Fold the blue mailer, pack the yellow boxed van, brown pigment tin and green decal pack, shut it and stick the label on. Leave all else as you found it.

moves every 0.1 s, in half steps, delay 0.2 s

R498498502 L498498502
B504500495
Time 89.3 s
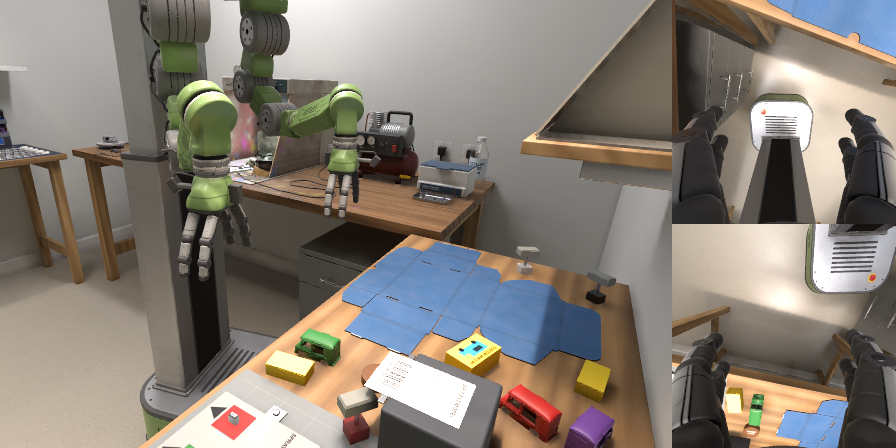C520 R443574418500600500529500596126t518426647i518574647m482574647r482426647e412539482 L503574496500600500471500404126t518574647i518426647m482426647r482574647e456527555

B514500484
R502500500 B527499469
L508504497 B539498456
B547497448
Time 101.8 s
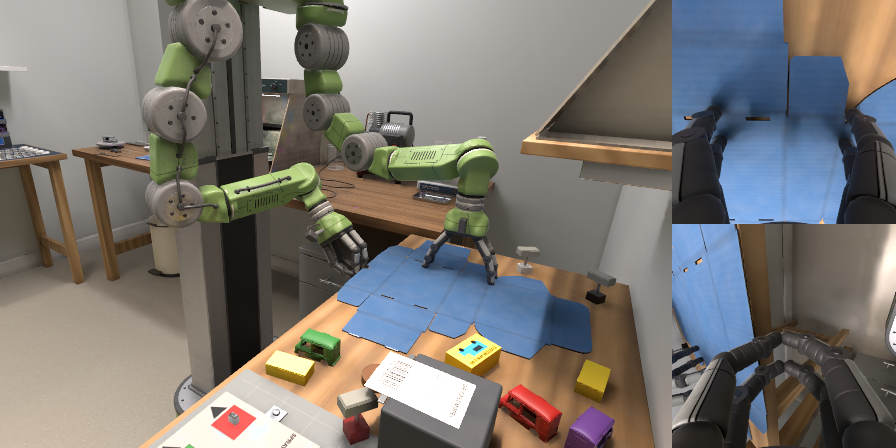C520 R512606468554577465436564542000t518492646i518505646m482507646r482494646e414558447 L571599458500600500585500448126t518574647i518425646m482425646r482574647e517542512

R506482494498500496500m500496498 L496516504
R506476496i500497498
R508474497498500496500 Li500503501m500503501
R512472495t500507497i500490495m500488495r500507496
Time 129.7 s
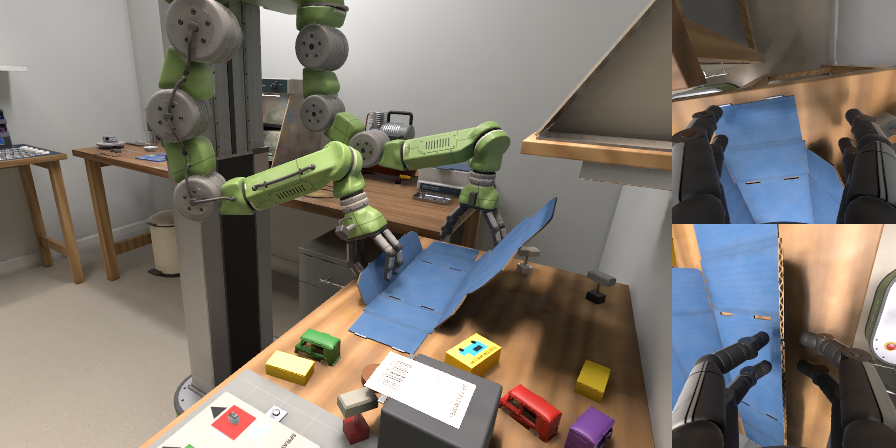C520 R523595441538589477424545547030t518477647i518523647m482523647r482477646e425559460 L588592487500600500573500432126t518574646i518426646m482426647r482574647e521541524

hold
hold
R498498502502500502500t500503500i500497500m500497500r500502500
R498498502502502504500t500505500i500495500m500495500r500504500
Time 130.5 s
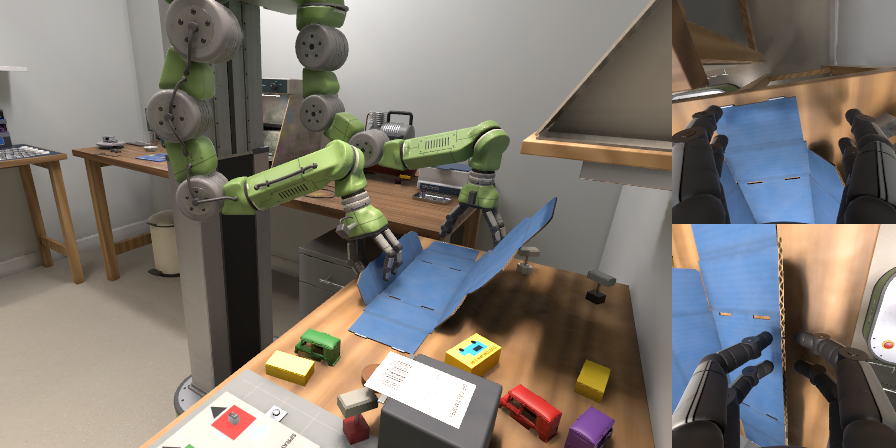C520 R523595441536590477424543548021t518482647i518519647m482519647r482480646e426559460 L588592487500600500573500432126t518574646i518426646m482426647r482574647e521541524

R504502498507500510500t500505500i500495500m500495500r500504500
R508506493511500519500t500505500i500495500m500495500r500504500
R511508491516500527500t500505500i500495500m500495500r500504500
R512508493516500529500t500505500i500495500m500495500r500504500
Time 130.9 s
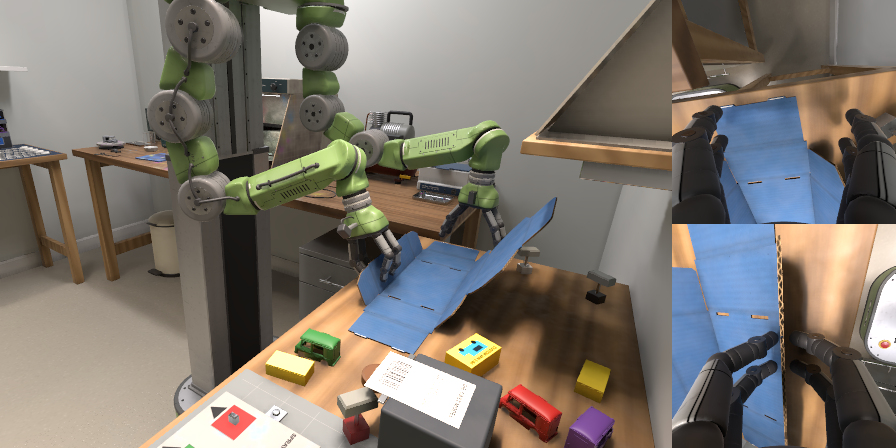C520 R523595441533592479422539549009t518488647i518513647m482513647r482485646e428559460 L588592487500600500573500432126t518574646i518426646m482426647r482574647e521541524

R510504495514500523500t500505500i500495500m500495500r500505500
R506502498513500519500t500499500i500499500m500500499r500505500
R502502498511500519500t500499499i500500499m500500499r500505500
R502504496511500519500r500505500
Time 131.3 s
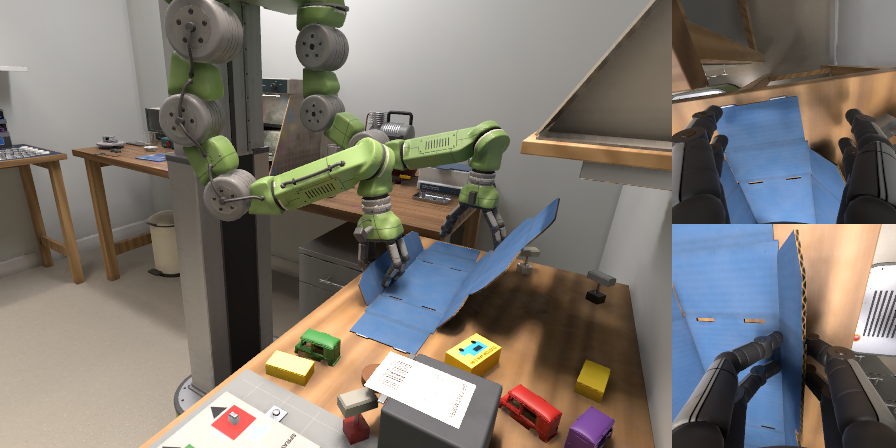C520 R525597440515598490417518552000t518493647i518509647m482509647r482490646e442557458 L588592487500600500573500432126t518574646i518426646m482426647r482574647e521541524

R506504496514500523500t500512496i500484493m500484494r500513494
R506504496514500525500t500521490i500469483m500470484r500525485
R502502498509500517500t500527484i500459472m500460473r500535474
hold
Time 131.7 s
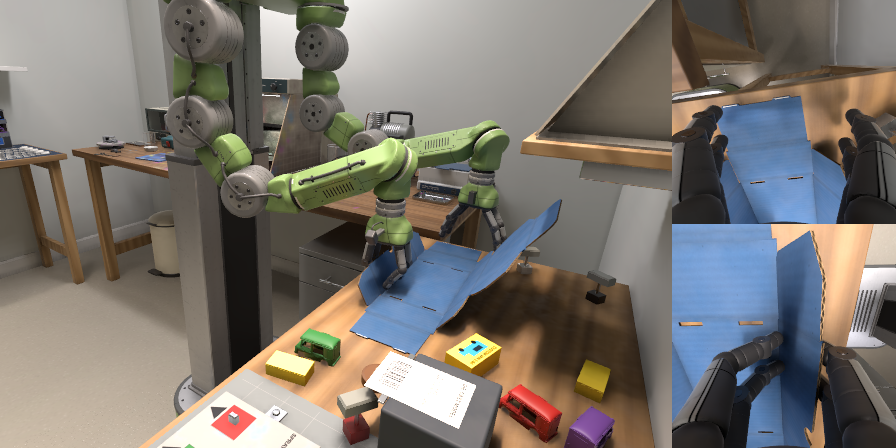C520 R526597439500600500415500553000t518493646i518510647m482510647r482494646e453554455 L588592488500600500573500432126t518574646i518426646m482426647r482574647e521541524

Ri500462474r500534476
Rm500463474
R496504500
R498510500
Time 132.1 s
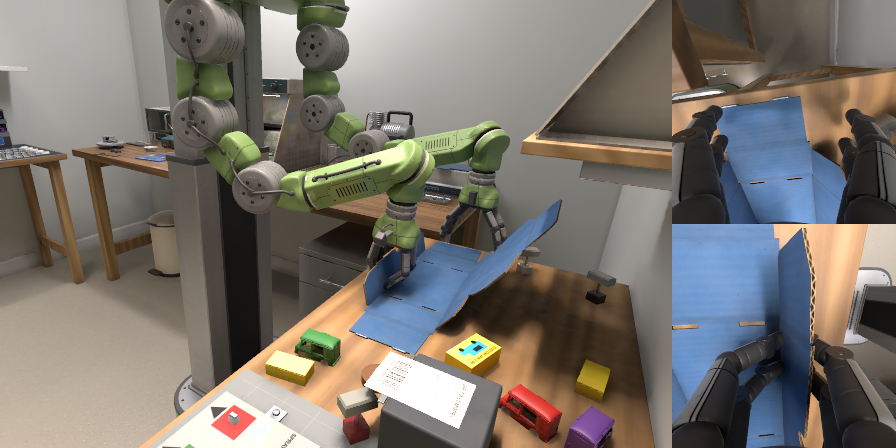C520 R526597439492600505416491553000t518495646i518508646m482508646r482495645e458552454 L588592487500600500573500432126t518574646i518426646m482426647r482574647e521541524

R498518500
R496518500
hold
hold
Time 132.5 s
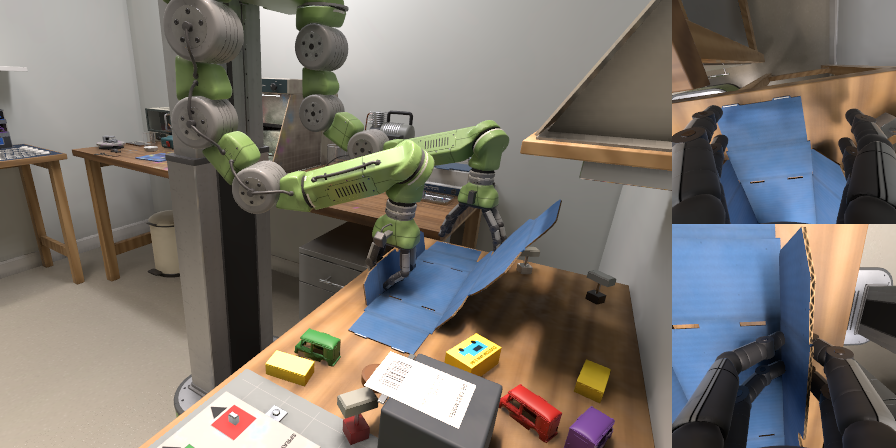C520 R526597439493600504416492553000t518496645i518508646m482508646r482495645e458552454 L588592488500600500573500432126t518574646i518426646m482426647r482574647e521541524

L501514484502502500500
L500524472502506500500
L494518466
L486508469
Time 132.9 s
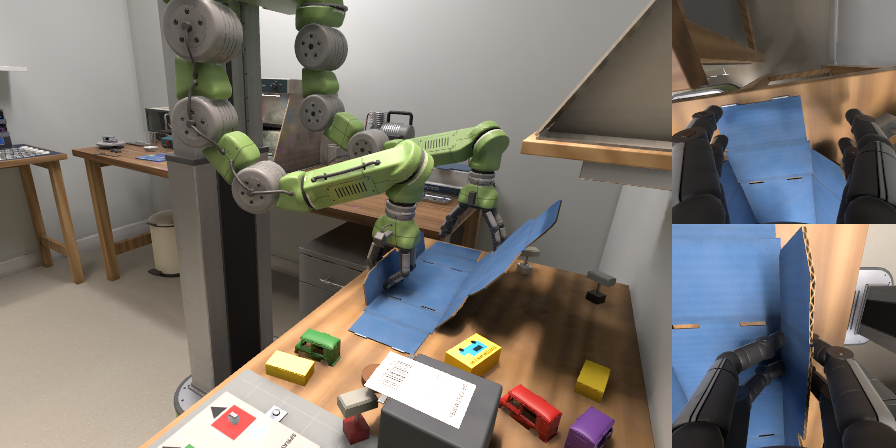C520 R526597439493600504416492553000t518496645i518508646m482508646r482495645e458552454 L588593486500600500573500431126t518574646i518426646m482426647r482574647e521541523

L482506469
L480504473
L475494490500504500500
L470488506500506500500
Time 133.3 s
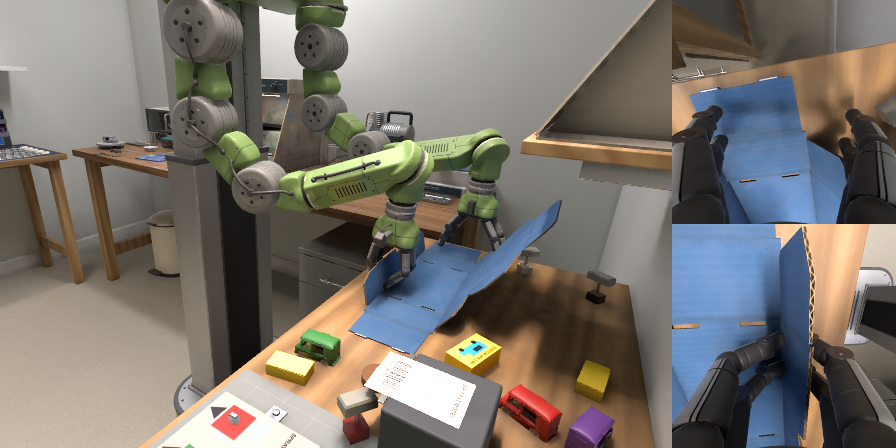C520 R526597439493600504416492553000t518496645i518508646m482508646r482495645e458552454 L585596480500600501571501430126t518574646i518426646m482426647r482574647e521542520

L469488512500508500500
L469486512500508500500
L469486512500508500500
L469486512500508500500
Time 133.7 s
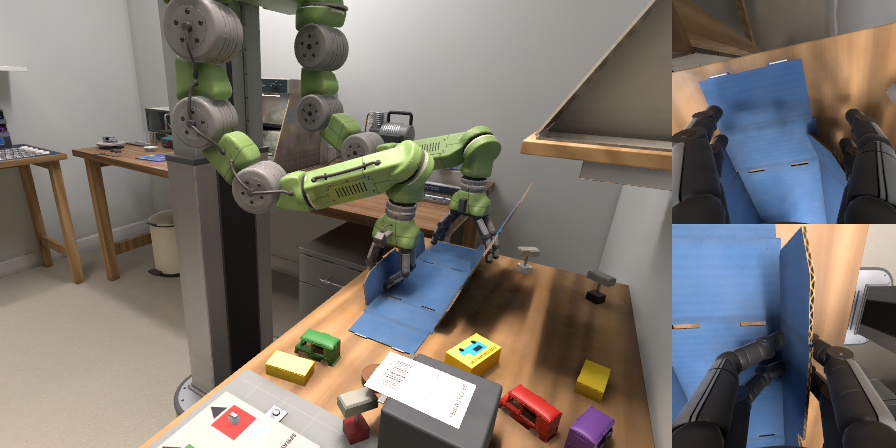C520 R527597439493600504416492553000t518496645i518508646m482508646r482495645e458552454 L579594480500600500569500428126t518574646i518426646m482426647r482575646e516543522

L471484512r500498501
L470486506502500502500
L471494490502486502500
L476500478500474500500
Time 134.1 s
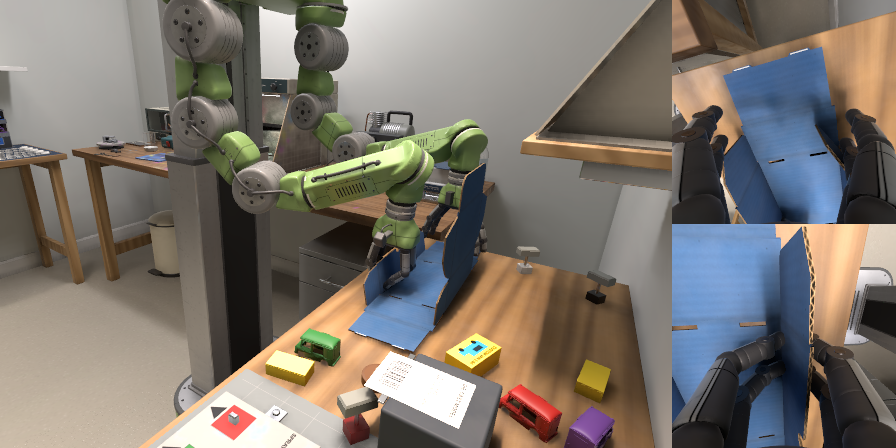C520 R526597439493600504416492553000t518496645i518508646m482508646r482495645e458552454 L573591483501600500566499425126t518574646i518426646m482426647r482575646e511544526

L487500481500480500500
hold
hold
hold
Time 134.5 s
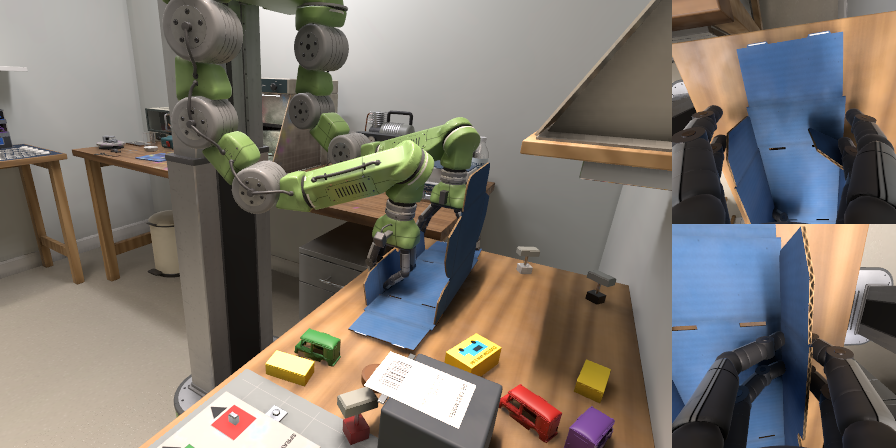C520 R527597439493600504416492553000t518496645i518508646m482508646r482495645e458552454 L568590480500600501575500434126t518574646i518426646m482426647r482573647e509544526

L500500498t500494500i500505500m500506500r500495500
L502498494t500488500i500511500m500511500r500489500
L503498492t500488500i500512500m500511500r500489500
L503500490t500491500i500511500m500498500r500490500
L503500490t500494500i500511500m500494500r500490500
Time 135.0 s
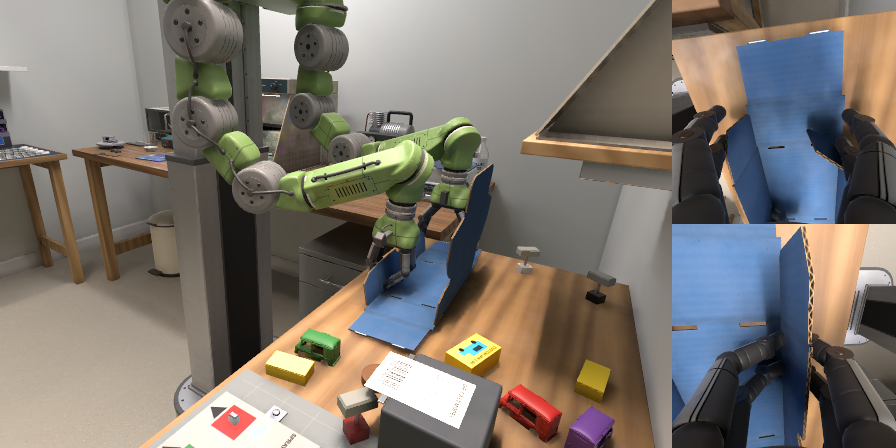C520 R527597439493600504416492553000t518496645i518508646m482508646r482495645e458552454 L568590480500600501576500434120t518568647i518432647m482432647r482568647e509544525

L503498490t500495500i500512500r500490500
L501498488500498500500t500495500i500511500r500490500
L501500486500494500500t500494500i500504500r500490500
L501500484500494500500t500494500i500505500r500497500
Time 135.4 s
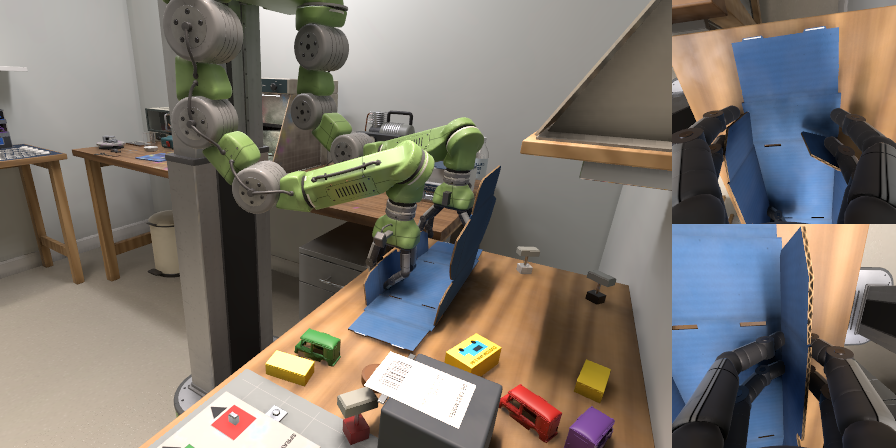C520 R527597439493600504416492553000t518496645i518508646m482508646r482495645e458552454 L569590478500600501575501434095t518557647i518446647m482428646r482555647e510544524

L501500484500496498500t500494500r500496500
L497500482498494498500t500495500m500502501r500496500
R494518502 L495500480498492500500t500502500i500501500m500504502r500499500
L497502482500492500500t500500501i500510499m500516504r500490499
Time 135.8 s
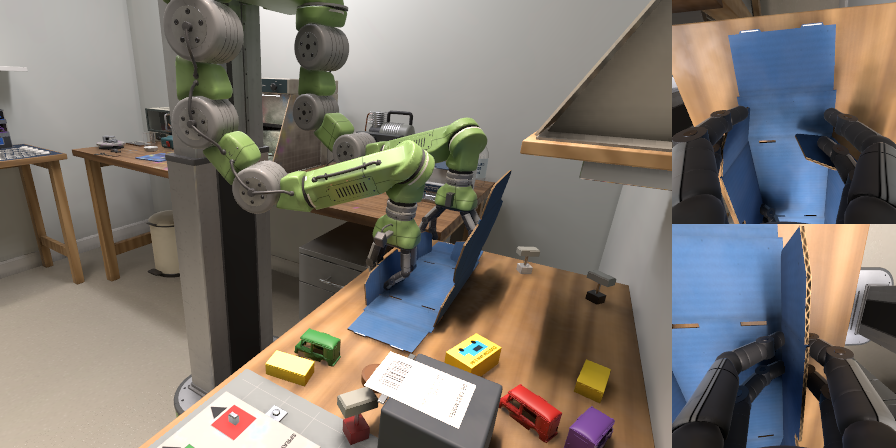C520 R527597439493600504416492553000t519496645i518508646m482507646r482495645e458552454 L570590475500600501577500437079t518550647i518454647m482427646r482548647e512543522

L495504484500490500500t500488499i500523496m500534506r500475496
L488504479500486500500t500475497i500534490m500551504r500461490
L482502471500484500500t500477496i500526491m500548501r500467490
L482500469t500482496i500511497m500536493r500484496
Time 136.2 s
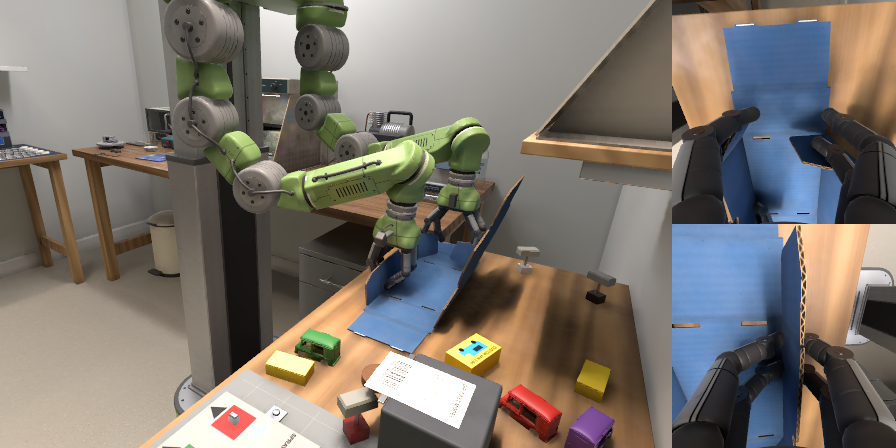C520 R527597439493600504416492553000t519495645i518507646m482507645r482495645e458552454 L570589473500600501580501440058t518546647i518472645m482433647r482537646e513543521

L480502469498494498500t500515502i500466508m500491495r500535507
L480502471t500522503i500461509m500474497r500549508
L480502473500498500500m500469498r500549502
L489502483m500477497r500532496
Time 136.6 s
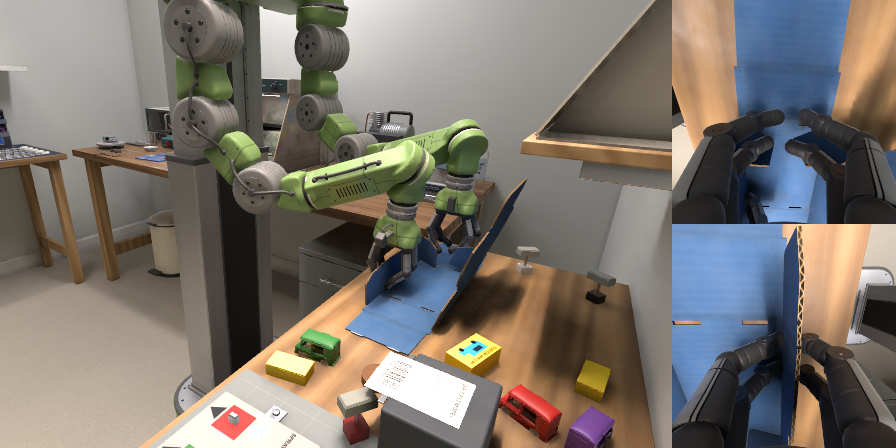C520 R527597439493600504416492554000t519495645i518508646m482506645r482494645e458552454 L566590467500600500584500445023t518525644i518486642m482478646r482515642e512543518

R492518503502498502500 Lm500485498r500518496
Lr500507498
Lm500495500r500499500
L498500500t500505500i500495500m500493500
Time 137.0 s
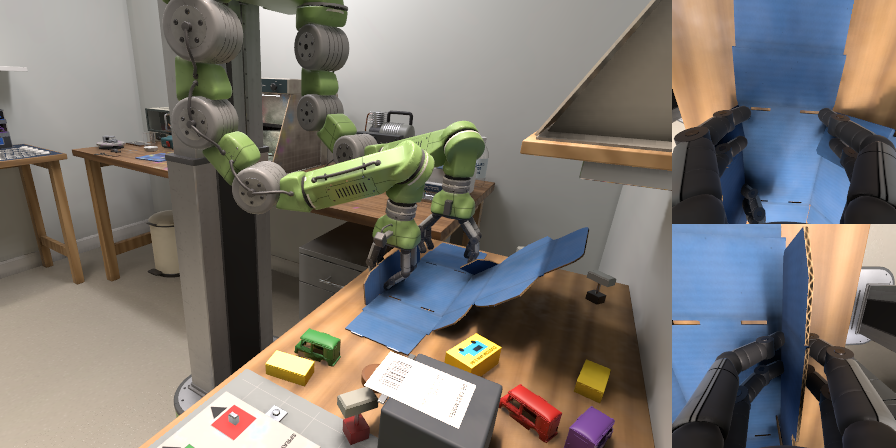C520 R527597439493600504416492553000t519496645i518508646m482506645r482494645e458552454 L564590463500600501584500446072t518544646i518456647m482448644r482564644e512543517

L496502494t500508500i500492500m500492500
L491506489t500506500m500493500r500497501
L491506491m500496500r500495502
L494506494m500498501r500494502
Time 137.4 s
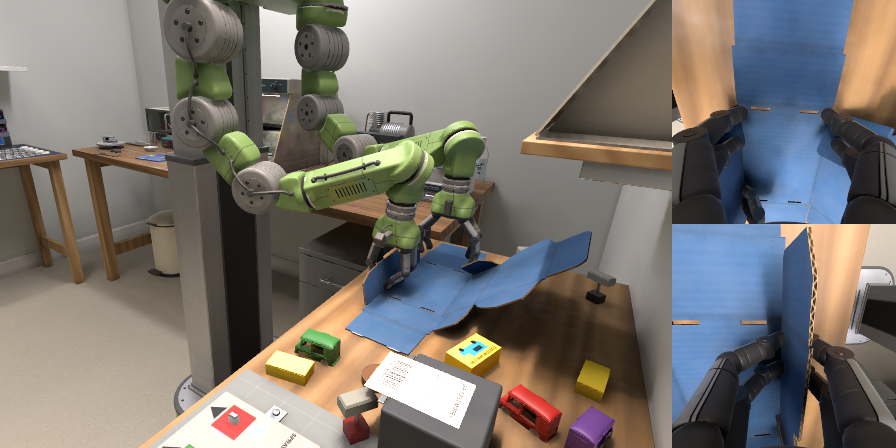C520 R527597439493600504416492553000t519496645i518508646m482507645r482494645e458552454 L564590462500600500584500446081t518549647i518452647m482444645r482563644e512543517

Lm500499501r500493502
L498500500m500500501r500493501
L498472502m500501500r500494501
L500440504500496500500m500501500r500495500
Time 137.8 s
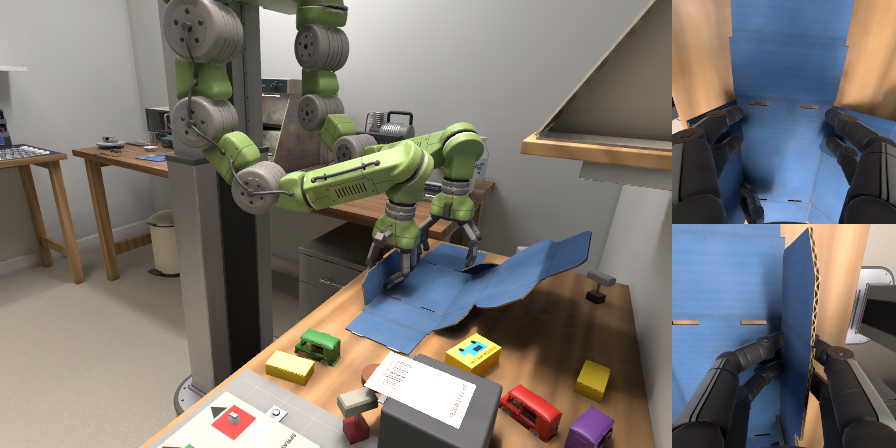C520 R527597439494600504416492553000t519496645i518508646m482507645r482494645e458552454 L563591461500600500584500446087t518552647i518448647m482442646r482557646e512544516

L504434506500468500500m500502500r500497500
L509446509500434500500m500502500
Re496508500 L513462511502410500500m500503500r500501500e508474499
L513476509502396500500e506474502
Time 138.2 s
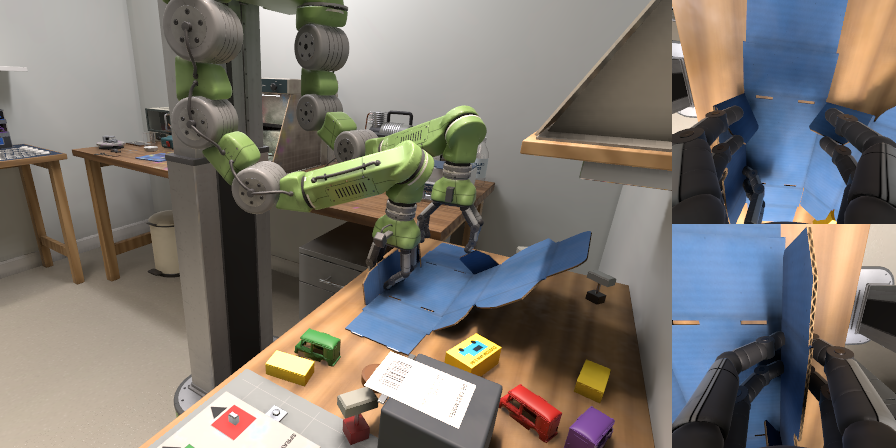C520 R527597439493600504416492553000t519496645i518508646m482507645r482494645e458552454 L563581462500600500589500455088t518552647i518448647m482445647r482551647e512540515

L513488507500392500500m500502500e506484502
L512494503500392500500e506492500
L512496501500392500500e508496497
L512498501500396500500e508500495
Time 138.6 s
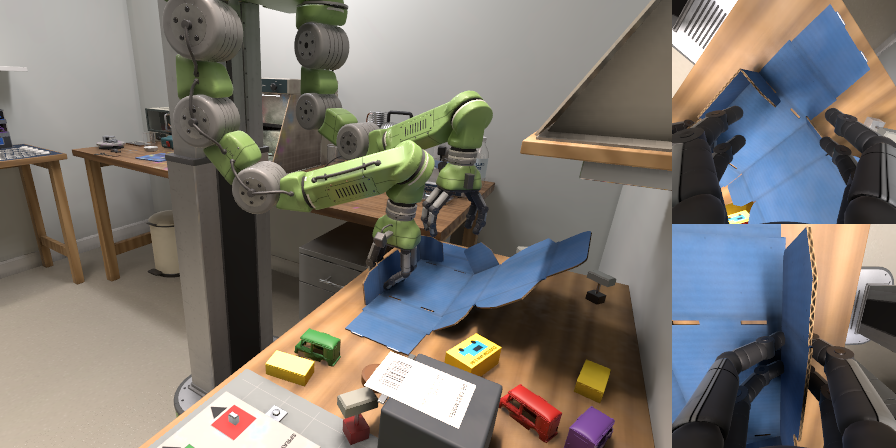C520 R527597439493600505416492553000t519496645i518508646m482507645r482494645e458552454 L566575464500600500596500528088t518552647i518448647m482447646r482551647e514535515

L508500499500432500500e506502498
Le502500498
hold
hold
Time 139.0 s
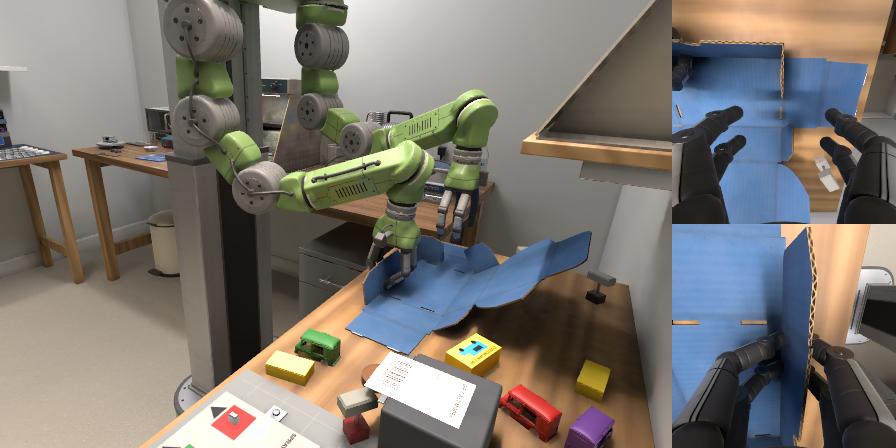C520 R527597439493600504416492553000t519496645i518508646m482507645r482494645e458552454 L568575464500600500555500584088t518552647i518448647m482448646r482551647e516535515

L520504493500502498500t500498500i500502500m500503500r500498500
L539510483500506498500t500493500i500508500m500508500r500492500
L537518483500506500500t500489500i500512500m500512500r500488500
L523526488500504500500t500490500i500512500m500512500r500488500
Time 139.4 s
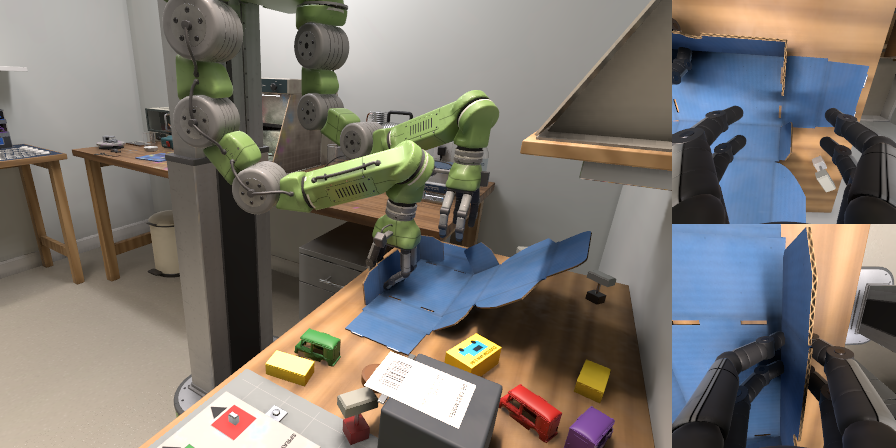C520 R527597439493600504416492553000t519496645i518508646m482507645r482494645e458552454 L570575463500600500554500584087t518551647i518448647m482448646r482551647e517535514

L512530495i500512500m500512500r500488500
L504530500t500496500i500512500m500512500r500488500
L500532502t500493500i500512500m500512500r500488500
L498532500t500488500i500512500m500512500r500489500
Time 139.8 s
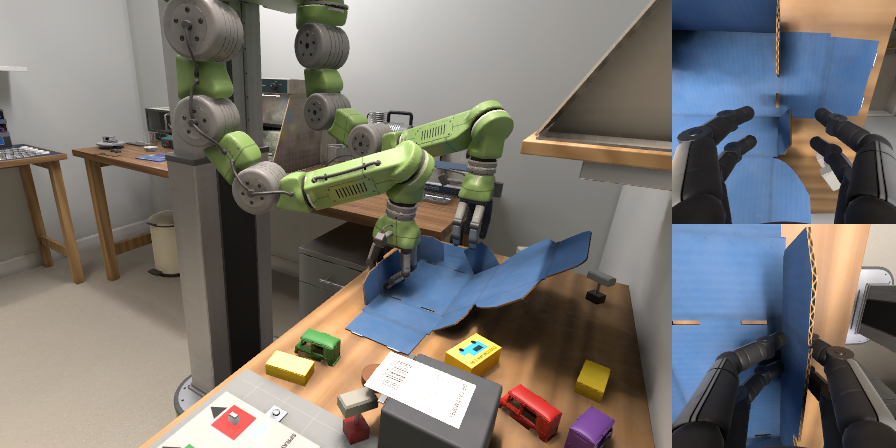C520 R527597439493600505416492553000t519496645i518508646m482507645r482494645e458552454 L576580460500600501557500582062t518540647i518462647m482462646r482538647e521536511

L498520500t500488500i500505500m500505500r500495500
Lt500493500r500499500
L500500500t500494498i500512497m500511497r500488497
Lt500498500i500502500m500502500r500498500
